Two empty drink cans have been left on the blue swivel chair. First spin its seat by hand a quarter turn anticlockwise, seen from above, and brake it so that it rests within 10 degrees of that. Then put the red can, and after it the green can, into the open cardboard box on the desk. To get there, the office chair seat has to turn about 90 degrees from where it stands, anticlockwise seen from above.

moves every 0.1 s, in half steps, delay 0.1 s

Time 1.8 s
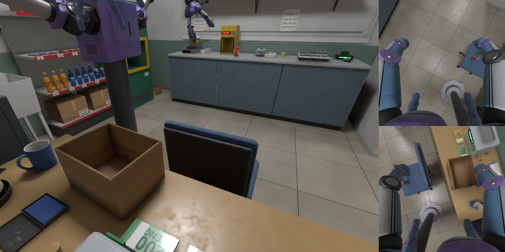C530 R432494429532590470405530491195t500390679i609500679m500609679r391500679 L520509617543590501565470431196t500610679i610500679m500390679r390500679

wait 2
R501502502
R502504503503500500500
R505508507506498501500
R507510510507498500500
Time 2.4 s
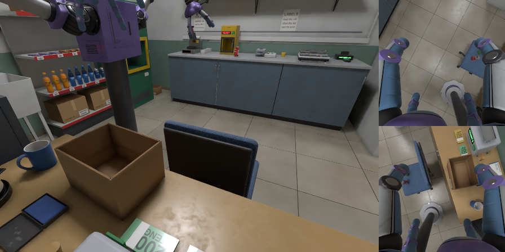C530 R433494430532591472405530491195t500390679i609500679m500609679r391500679 L520509617543590501565470431196t500610679i610500679m500390679r390500679

R509514513508498501500
R509516516508498501500
R511518519511496502500
R513522522516496501500
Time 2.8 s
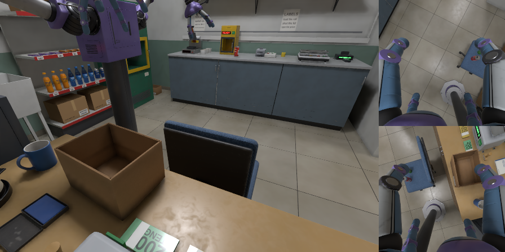C530 R434498433531592478405530491195t500390679i609500679m500609679r391500679 L520509617543590501565470431196t500610679i610500679m500390679r390500679

R514524527517496503500
R515526531518496502500
R514528534521498502500
R517530537524498503500
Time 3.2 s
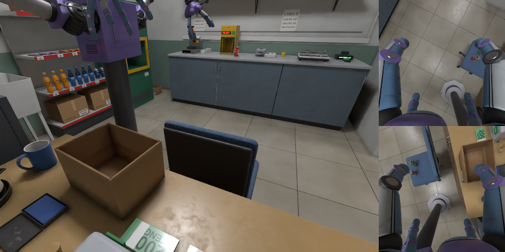C530 R437503439530595490405529492195t500390679i609500679m500609679r391500679 L519509617543590501565470431196t500610679i610500679m500390679r390500679

R516528540524498503500
R515528546527498503500
R518530546531498502500
R517528552532500504500
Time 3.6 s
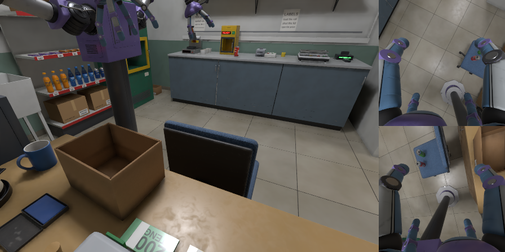C530 R440510448527596508404528496195t500390679i609500679m500609679r391500679 L520509617543590501565470431196t500610679i610500679m500390679r390500679

R515526556535500505500
R513524557536502506500
R516524557539504507500
R516520560541506510500
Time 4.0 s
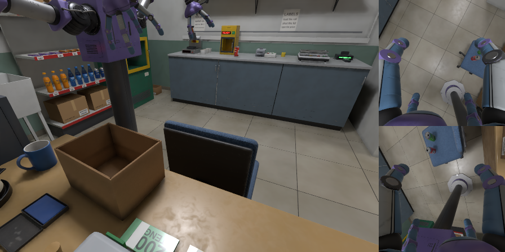C530 R443515461524592532403524504195t500390679i609500679m500609679r391500679 L520509617543590501565470431196t500610679i610500679m500390679r390500679

R515514563544508510500
R517510562545510512500
R518508560547512511500
R520502559549514514500
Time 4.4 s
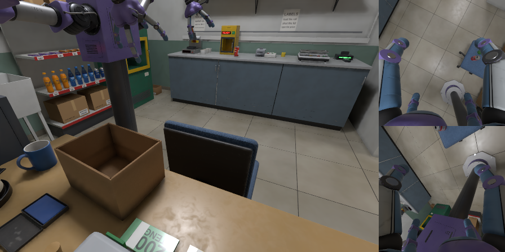C530 R446518475520579558402513517195t500390679i609500679m500609679r391500679 L520509617543590501565470431196t500610679i610500679m500390679r390500679

R521498554550516516500
R523494550553518519500
R526490543552522522500
R530488535555524525500
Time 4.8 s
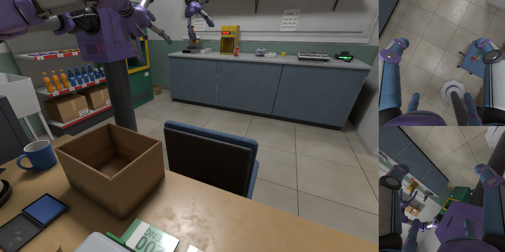C530 R450516487520555581405491529195t500390679i609500679m500609679r391500679 L520509617543590501565470431196t500610679i610500679m500390679r390500679

R534488527556526527500
R540490518557528528500
R543492506558530533500
R548498495558532537500
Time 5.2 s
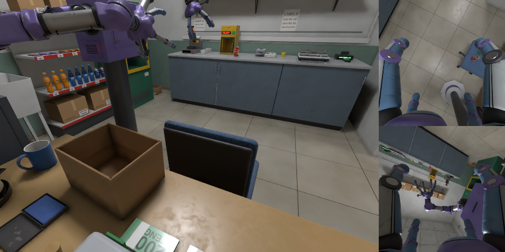C530 R458513492528524593416458536195t500390679i610500679m500609679r391500679 L520509617543590501565470431196t500610679i610500679m500390679r390500679

R552506483558534540500
R555514473557534543500
R555526463557534545500
R552538456559534549500
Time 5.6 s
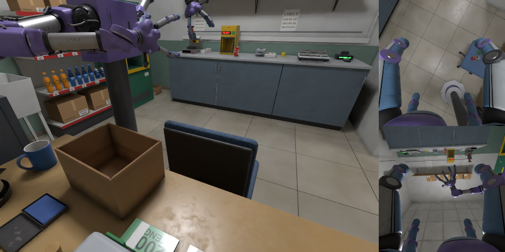C530 R469513488546496588443423527195t500390679i610500679m500609679r391500679 L520509617543590501565470431196t500610679i610500679m500390679r390500679

R547548449560534550500
R540556449560532550500
R531558451560526550500
R523552457561522548500
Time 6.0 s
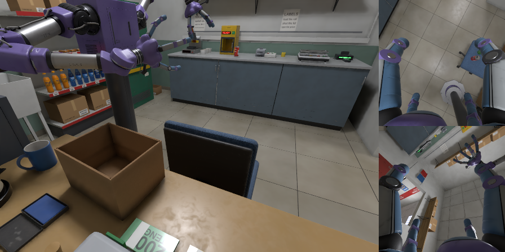C530 R479523477569482570479402495195t500390679i610500679m500609679r391500679 L520509617543590501565470431196t500610679i610500679m500390679r390500679

R516542464561516545500
R509528471562512539500
R505510477563508534500
R504494482563506526500
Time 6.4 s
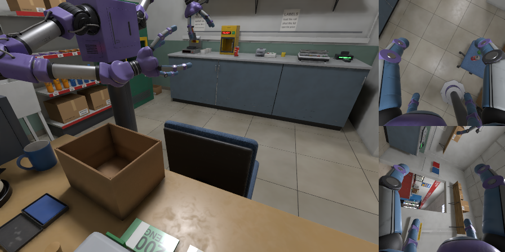C530 R482530469582477552506412452195t500390679i610500679m500609679r391500679 L520509617543590501565470431196t500610679i610500679m500390679r390500679

R507478483561504520500
R511466480559502514500
R517464476554504513500
R527472469548506515500
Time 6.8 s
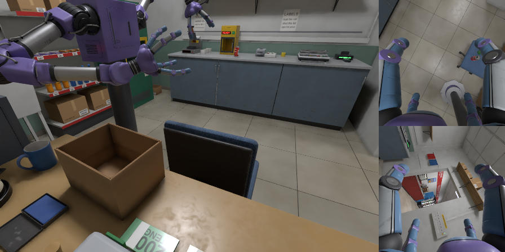C530 R484525464587469538516444419195t500390679i610500679m500609679r391500679 L520509617543590501565470431196t500610679i610500679m500390679r390500679

R538492463536510519500
R543514464521512522500
R542532470507510524500
R537542473499508526500
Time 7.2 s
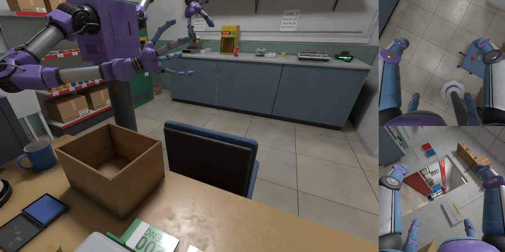C530 R492525457593475526517466408195t500390679i610500679m500609679r391500679 L520509617543590501565470431196t500610679i610500679m500390679r390500679

R534548476497508527500
R532550480495506528500
R530550484494504526500
R528550488494502526500
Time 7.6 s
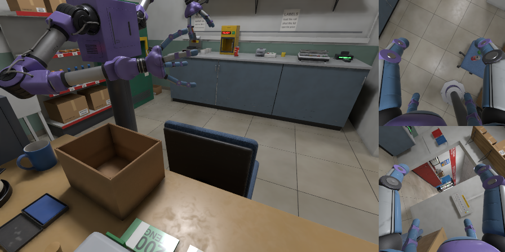C530 R499535452597493522519467408195t500390679i610500679m500609679r391500679 L520509617543590501565470431196t500610679i610500679m500390679r390500679

R523550491496500525500
R518546494497498524500
R513544498497498524500
R512542504496496525500
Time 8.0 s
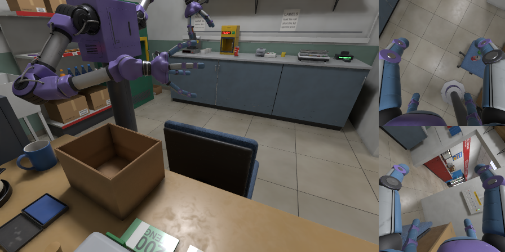C530 R503546451597511523525468409195t500390679i610500679m500609679r391500679 L520509617543590501565470431196t500610679i610500679m500390679r390500679

R509540506497494524500
R507538507497492524500
R505536511496492522500
R503532515497490520500
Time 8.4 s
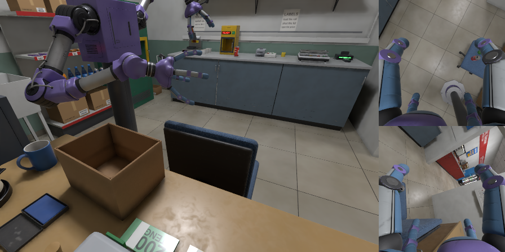C530 R505555452593527527534471411195t500390679i610500679m500609679r391500679 L520509617543590501565470431196t500610679i610500679m500390679r390500679

R502530516497490520500
R502526516497488520500
R498524518497488520500
R497522520497488517500
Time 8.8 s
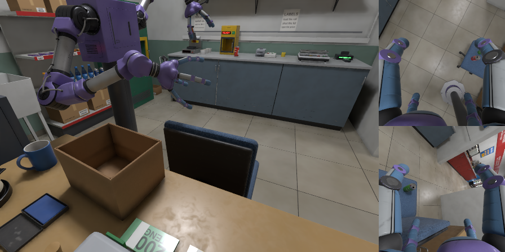C530 R505562456586540533545474414195t500390679i610500679m500609679r391500679 L520509617543590501565470431196t500610679i610500679m500390679r390500679

R497520520496486515500
R497518520496486515500
R497514520495486513500
R494514519496486512500
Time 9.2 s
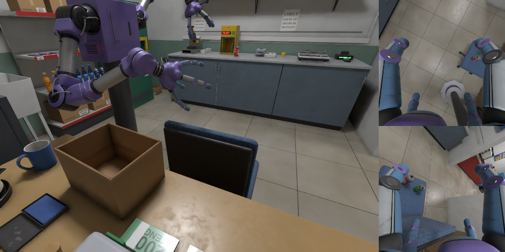C530 R504566460577550539555477420195t500390679i610500679m500609679r391500679 L520509617543590501565470431196t500610679i610500679m500390679r390500679

R494512519495486511500
R494510519495486511500
R496508518494486509500
R494508516494486509500
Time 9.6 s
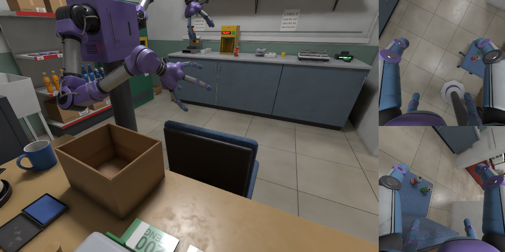C530 R502569465569556545565479427195t500390679i610500679m500609679r391500679 L520509617543590501565470431196t500610679i610500679m500390679r390500679

R493508515494486509500
R495506513496486508500
R495504513495488506500
R496502512493488505500
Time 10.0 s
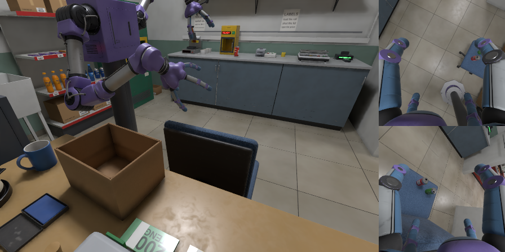C530 R501571468562562549573480434195t500390679i610500679m500609679r391500679 L520509617543590501565470431196t500610679i610500679m500390679r390500679

R496502512496488505500
R497502510496490505500
R496502508495490503500
R496502508495492503500
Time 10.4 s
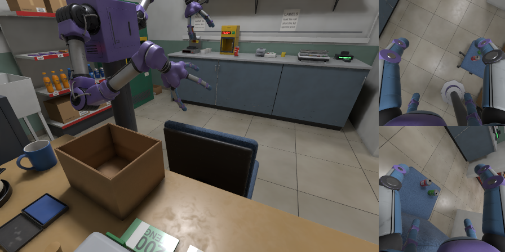C530 R500571470556565551578479441195t500390679i610500679m500609679r391500679 L520509617543590501565470431196t500610679i610500679m500390679r390500679

R497502507495492503500
R497500507497492502500
R497500507497492502500
R498500504497494502500
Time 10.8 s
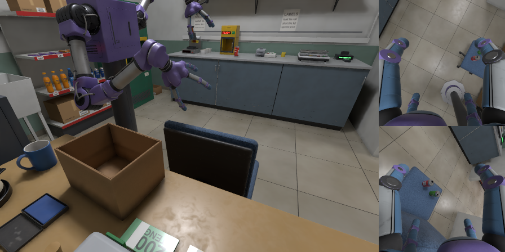C530 R499571472552568552582479446195t500390679i610500679m500609679r391500679 L520509617543590501565470431196t500610679i610500679m500390679r390500679

R500500503498496501500
R500500503498496501500
hold
R498500501498498501500
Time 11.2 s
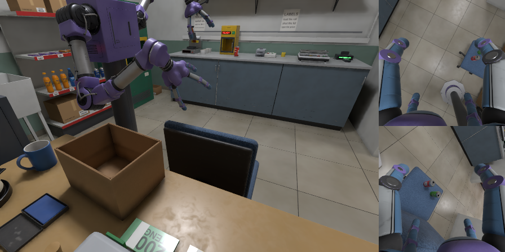C530 R499571472549569553584479450195t500390679i610500679m500609679r391500679 L520509617543590501565470431196t500610679i610500679m500390679r390500679

hold
R500500500
hold
hold
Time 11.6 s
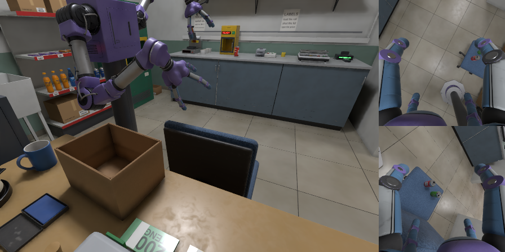C530 R498572472549570553584479450195t500390679i610500679m500609679r391500679 L520509617543590501565470431196t500610679i610500679m500390679r390500679

R501512502494500502500t500503500i497500500m500497500r503500500
R502528503486502505500t500512500i488500500m500488500r512500500
R503544508476504512500
R503560508470504514500t500509500i489500500m500489500r511500500
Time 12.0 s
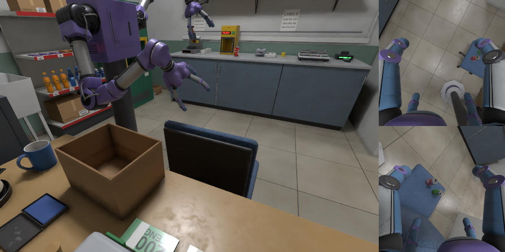C530 R499576473547574548584478451183t500399679i601500679m500601679r399500679 L520509617543590501565470431196t500610679i610500679m500390679r390500679

R502576506467504516500t500506500i489500500m500489500r511500500
R500592503467506516500t500505500i489500500m500489500r511500500
R499596498472506512500t500506500i489500500m500489500r511500500
R494590492478504511500t500507500i489500500m500489500r511500500
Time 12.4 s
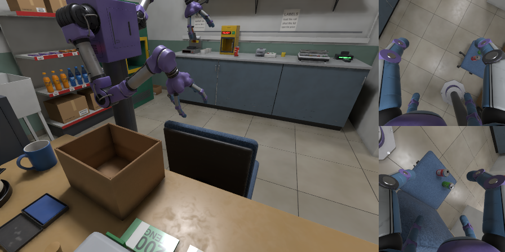C530 R499593473540587529585476453161t500407679i588500679m500588679r412500679 L520509617543590501565470431196t500610679i610500679m500390679r390500679

R488562472485502506500t500508500i489500500m500489500r511500500
R484534453491498501500t500508500i489500500m500489500r511500500
R492518434490492497500t500509500i489500500m500489500r511500500
R509514423488484494500t500509500i488500500m500489500r511500500
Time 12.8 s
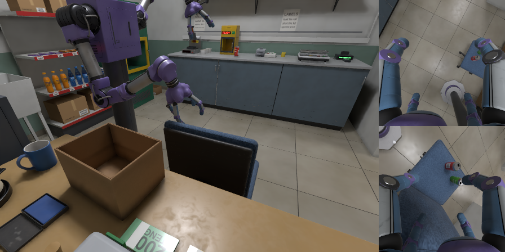C530 R497604466537590521586474456138t500417679i575500679m500575679r428500680 L520509617543590501565470431196t500610679i610500679m500390679r390500679

R525516411485478493500t500509500i495500500m500495500r504500499
R536516406486476490500t500509500i495500500m500495500
R546516409485476489500t500511500 L500500500
R552516411483476490500t500505499i488500498m500489498r505498498
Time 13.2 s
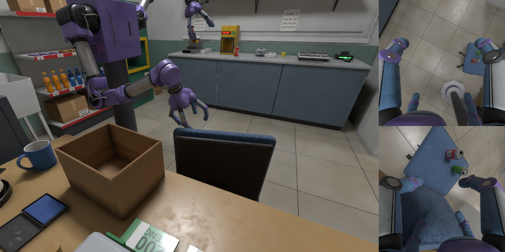C530 R503606449538591517591466475118t500429679i566500679m500566679r441502679 L520509617543590501565470431196t500610679i610500679m500390679r390500679

R559512421483476490500t500514497i475500495m500475495r518498495
R561510434484478492500t500502500i502500500m500501500r494499500
R544512459487484492500r488499502 L500500500
R518518484491488494500m500514502
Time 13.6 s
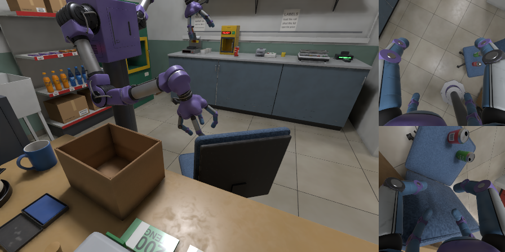C530 R515609434540591513592460495097t500438678i555500678m500555678r445500677 L520509617543590501565470430196t500610679i610500679m500390679r390500679

R484536516493490497500
R461554538494492499500r499500500
R444566552494490499500
R437570557494488499500
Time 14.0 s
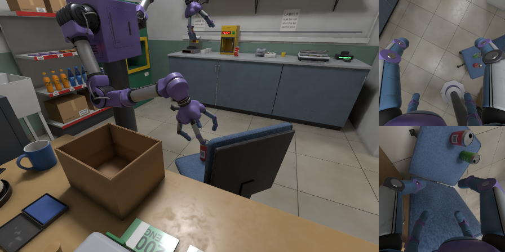C530 R511618438541591512591459504109t500436679i565500679m500564679r435500679 L520509617543590501565470431196t500610679i610500679m500390679r390500679

R437574560496488501500
R437576560496488501500
R438578558496488501500
R442578556496490501500
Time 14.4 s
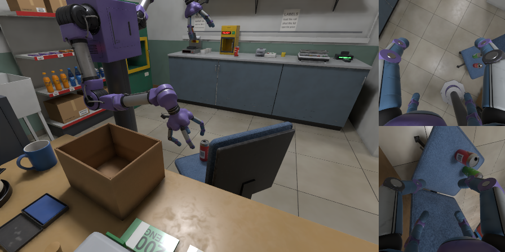C530 R497633450539591512590459514109t500436679i565500679m500564679r435500679 L520509617543590501565470431196t500610679i610500679m500390679r390500679

R443580555497490502500
R445582554497490502500
R447586553497490500500
R449588553497490500500
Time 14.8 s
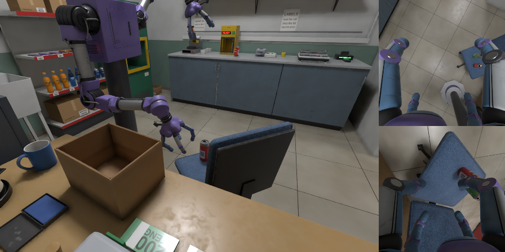C530 R486651462538592512589460522109t500436679i565500679m500564679r435500679 L520509617543590501565470431196t500610679i610500679m500390679r390500679

R453590551496492501500
R456592548497492502500
R457592550498492501500
R457592550497494500500
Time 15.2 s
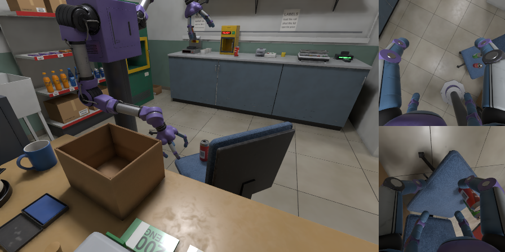C530 R476670472536592513588462529109t500436679i565500679m500564679r435500679 L520509617543590501565470431196t500610679i610500679m500390679r390500679

R459590549496494501500
R459584546496494501500
R468566535497494500500
R476546525
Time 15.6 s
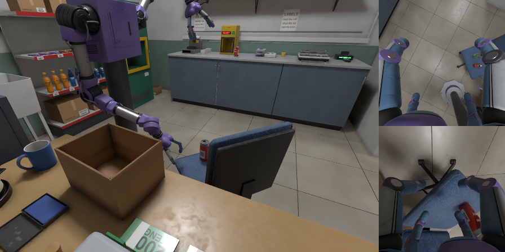C530 R467688482535593512586463534109t500436679i565500679m500564679r435500679 L520509617543590501565470431196t500610679i610500679m500390679r390500679

R489522513
hold
hold
hold
R502504506506504501500
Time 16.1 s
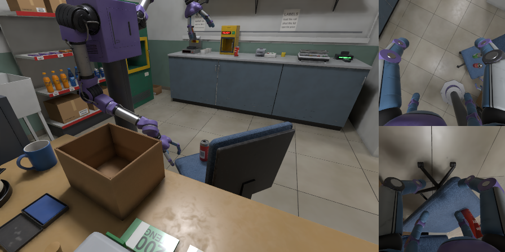C530 R465692484536593512586462535109t500436679i565500679m500564679r435500679 L520509617543590501565470431196t500610679i610500679m500390679r390500679

R504510512512508504500
R505516521519514506500
R506520525526518509500
R506522530529520509500
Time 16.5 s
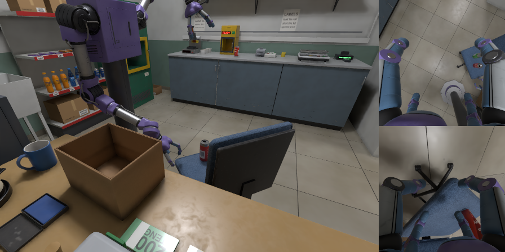C530 R466694487534592518589462527109t500436679i565500679m500564679r435500679 L520509617543590501565470431196t500610679i610500679m500390679r390500679

R508522531529522509500
R509522533529522509500
R506526530529520509500
R506536525525518507500
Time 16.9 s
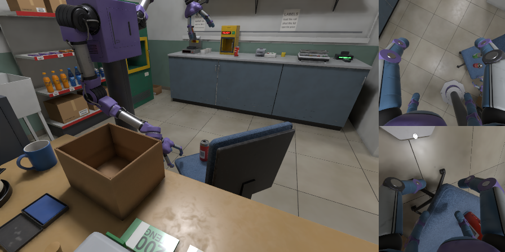C530 R467699494532590531594465504109t500436679i565500679m500564679r435500679 L520509617543590501565470431196t500610679i610500679m500390679r390500679

R504544519518514504500
R503544510511506502500
R500538500
R495524486500500500500
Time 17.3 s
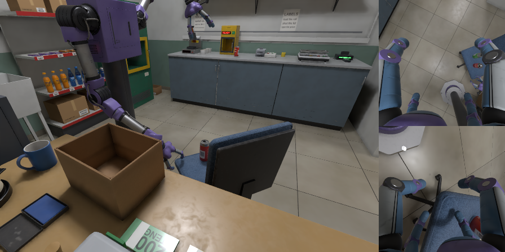C530 R468708499532586540595469490109t500436679i565500679m500564679r435500679 L520509617543590501565470431196t500610679i610500679m500390679r390500679

R487512475
R484506460
R481504450m494497501
R480504438m494496501
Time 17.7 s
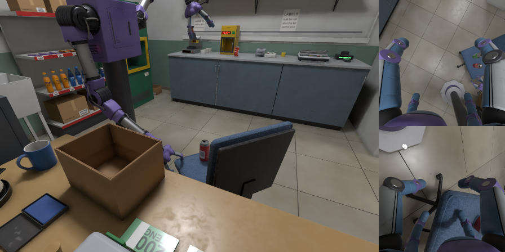C530 R467710494533585540594468490112t500436679i565500679m506568678r435500679 L520509617543590501565470431196t500610679i610500679m500390679r390500679

R483504431m493495501
R487504426m492494500
R490506424m491493500
R493506424m490493500
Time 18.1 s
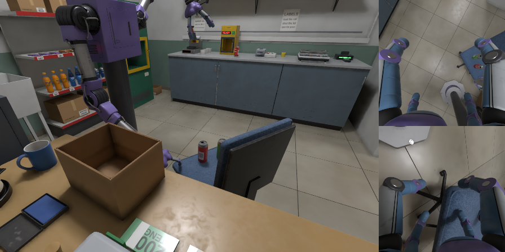C530 R464710481533585540594468491113t500436679i565500679m506568679r435500679 L520509617543590501565470431196t500610679i610500679m500390679r390500679

R497506424m490493500
R501506426m489492500 L500500500
R503506429m488492499
R506506437m487492499
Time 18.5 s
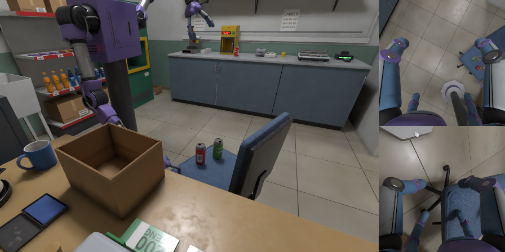C530 R465710465534585541594467490112t500436679i565500679m504567679r435500679 L520509617543590501565470431196t500610679i610500679m500390679r390500679

R508508445m488491499
R504508458
R499508471m492489499
R495508486
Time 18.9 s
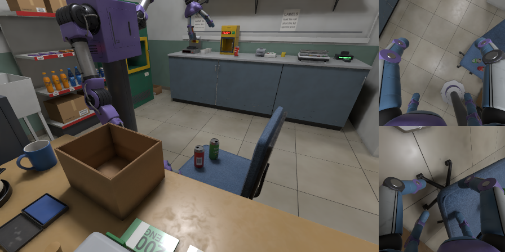C530 R468709453535585540594466490113t500436679i565500679m497569679r435500679 L520509617543590501565470431196t500610679i610500679m500390679r390500679

Rm495486499
Rm496485499
Rm496484498
Rm497484498
R491500504m497483498
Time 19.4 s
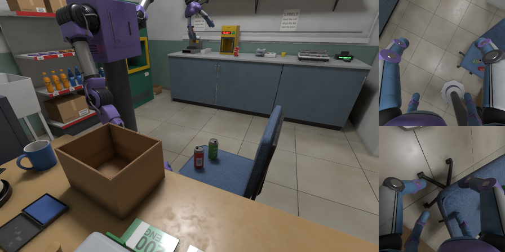C530 R468709451535585540594466490113t500436679i565500679m497569679r435500679 L520509617543590501565470431196t500610679i610500679m500390679r390500679

R491482504m498483498
R499460506499500506500t500505500i495500500m502492500r505500500
R514438510497498502500t500508499i489500499m504496500r511500499
R523424515494496502500t500518496i474500494m504485496r526500494
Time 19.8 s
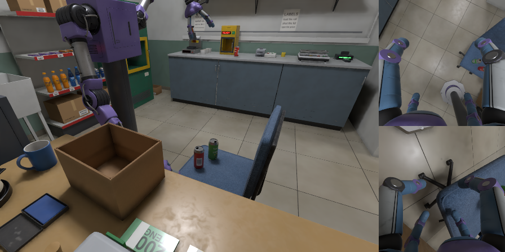C530 R467705451533586540594468490097t500437679i564500679m496554677r436500679 L520509617543590501565470431196t500610679i610500679m500390679r390500679

R531416522493494500500t500501500i499500500m502505501r501500500
R539408527492492499500t500495501
R542406529489492498500
R544404528489492498500
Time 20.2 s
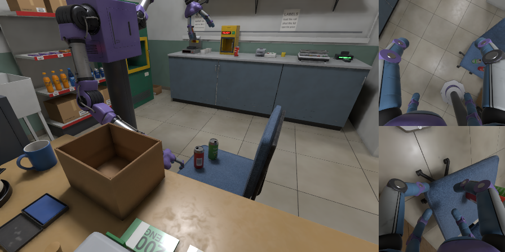C530 R473688455531588536595468495091t500443678i554500678m500554678r446500678 L520509617543590501565470431196t500610679i610500679m500390679r390500679

R542406529489492498500
R545408529489492498500r499500500
R554416535489492498500
R566428541487492499500
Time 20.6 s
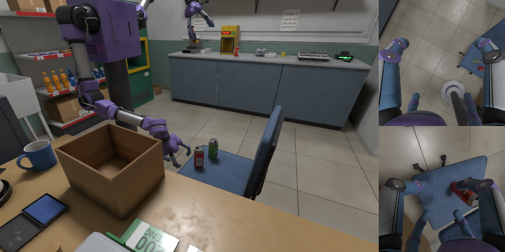C530 R482668461531590529594467503099t500440679i559500679m500559679r441500679 L520509617543590501565470431196t500610679i610500679m500390679r390500679

R578450548487492499500
R584470553487492499500
R584486553490492500500
R579494549490494500500
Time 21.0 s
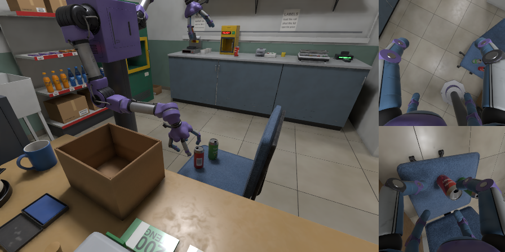C530 R498657470531592523593466512099t500440679i559500679m500559679r441500679 L520509617543590501565470431196t500610679i610500679m500390679r390500679

R561500538492496499500
R541500527493498497500
R519500513
hold
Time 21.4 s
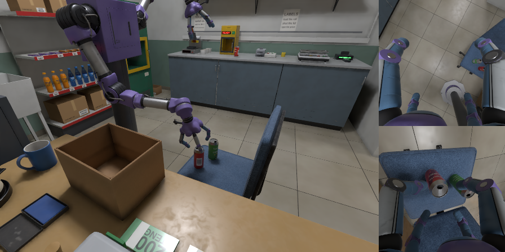C530 R511657478530594518593467517099t500440679i559500679m500559679r441500679 L520509617543590501565470431196t500610679i610500679m500390679r390500679

hold
R496514498500500500500
R495532493498500501500
R498550494
